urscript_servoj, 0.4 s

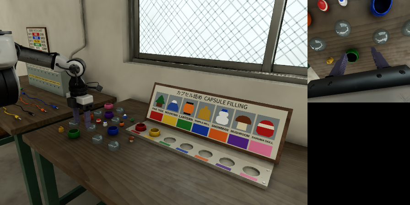R joints -93 103 99 135 -93 -75 -42, 546 155 67, 1 0 -100, 2 -100 0, 62. Torso joints 648. Base. Camera 137 -526 416, 75 58 -33, 62 -79 2
servoj([-1.6200, 1.7952, 1.7258, 2.3530, -1.6178, -1.3011, -0.7305])
rq_move(111)
set_torso([0.648])
set_base([0.000, 0.000, 0.0000])

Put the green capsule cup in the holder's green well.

servoj([-1.7518, 1.7962, 1.7265, 2.3719, -1.6135, -1.3024, -0.6188])
set_base([0.000, 0.000, 0.0001])
